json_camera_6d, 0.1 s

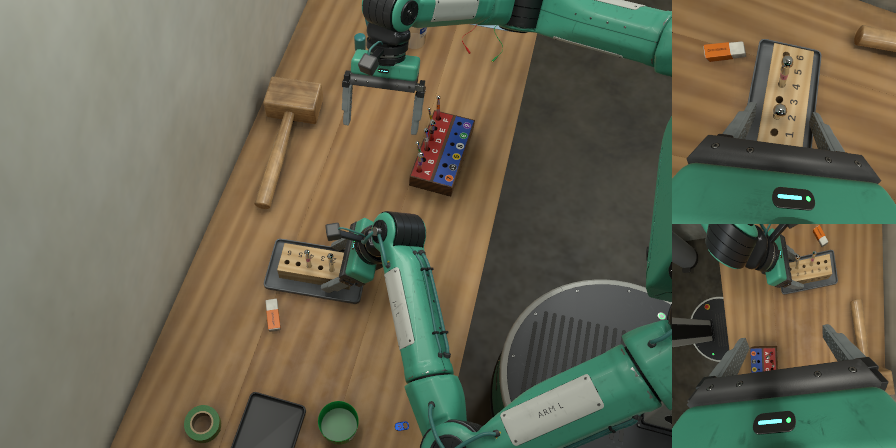R 79 -181 1328, -4 81 58, -98 -16 15, 110. L -5 80 1434, -53 31 79, 21 -85 48, 80. Camera 1311, -5 -50 -86
{"right": {"position": [0.079, -0.181, 1.328], "rotation": [-0.214, 0.560, -0.801, -0.976, -0.157, 0.151], "gripper": 0.110}, "left": {"position": [-0.005, 0.080, 1.434], "rotation": [-0.821, -0.416, -0.391, 0.206, -0.855, 0.477], "gripper": 0.080}}

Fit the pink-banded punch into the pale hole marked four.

{"right": {"position": [0.080, -0.181, 1.327], "rotation": [-0.213, 0.560, -0.801, -0.976, -0.157, 0.151], "gripper": 0.110}, "left": {"position": [-0.003, 0.080, 1.431], "rotation": [-0.821, -0.416, -0.391, 0.206, -0.855, 0.477], "gripper": 0.080}}
